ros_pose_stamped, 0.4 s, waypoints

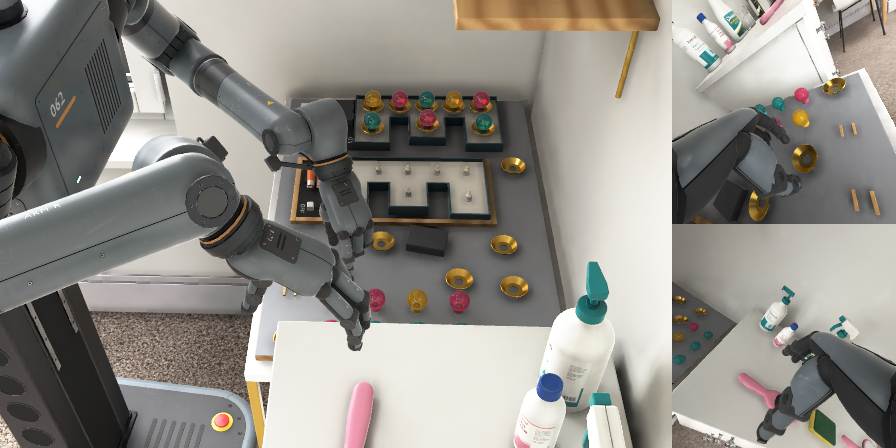R 450 -241 1162, -1 -1 -100, 100 1 -1, 96, tips 17 -13 122, 29 106 123, 6 107 125, -18 107 121. L 428 134 840, -1 0 -100, -59 81 1, 32, tips 17 -13 124, 26 -79 125, 6 -44 75, -13 -40 67. Camera 586 -766 1850, -13 68 -72, 99 15 -3
right_pose: {position: {x: 0.4496, y: -0.2409, z: 1.1625}, orientation: {x: -0.705, y: -0.709, z: 0.007, w: 0.001}}
right_gripper: {position: 0.0960}
right_thumb: {thumb_x: 0.0169, thumb_y: -0.0127, thumb_z: 0.1219}
right_index: {index_x: 0.0291, index_y: 0.1060, index_z: 0.1235}
right_middle: {middle_x: 0.0056, middle_y: 0.1071, middle_z: 0.1246}
right_ring: {ring_x: -0.0180, ring_y: 0.1069, ring_z: 0.1211}
left_pose: {position: {x: 0.4281, y: 0.1343, z: 0.8397}, orientation: {x: 0.308, y: -0.952, z: -0.002, w: 0.003}}
left_gripper: {position: 0.0316}
left_thumb: {thumb_x: 0.0167, thumb_y: -0.0135, thumb_z: 0.1236}
left_index: {index_x: 0.0265, index_y: -0.0792, index_z: 0.1248}
left_middle: {middle_x: 0.0056, middle_y: -0.0440, middle_z: 0.0748}
left_ring: {ring_x: -0.0131, ring_y: -0.0402, ring_z: 0.0669}

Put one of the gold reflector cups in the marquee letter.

right_pose: {position: {x: 0.4495, y: -0.2407, z: 1.1625}, orientation: {x: -0.705, y: -0.709, z: 0.007, w: 0.001}}
right_thumb: {thumb_x: 0.0168, thumb_y: -0.0127, thumb_z: 0.1219}
right_index: {index_x: 0.0291, index_y: 0.1059, index_z: 0.1235}
right_middle: {middle_x: 0.0056, middle_y: 0.1070, middle_z: 0.1246}
right_ring: {ring_x: -0.0180, ring_y: 0.1068, ring_z: 0.1211}
left_pose: {position: {x: 0.4259, y: 0.1332, z: 0.8375}, orientation: {x: 0.310, y: -0.951, z: 0.003, w: -0.001}}
left_gripper: {position: 0.0325}
left_thumb: {thumb_x: 0.0167, thumb_y: -0.0119, thumb_z: 0.1236}
left_index: {index_x: 0.0263, index_y: -0.0795, index_z: 0.1249}
left_middle: {middle_x: 0.0056, middle_y: -0.0435, middle_z: 0.0748}
left_ring: {ring_x: -0.0131, ring_y: -0.0402, ring_z: 0.0672}
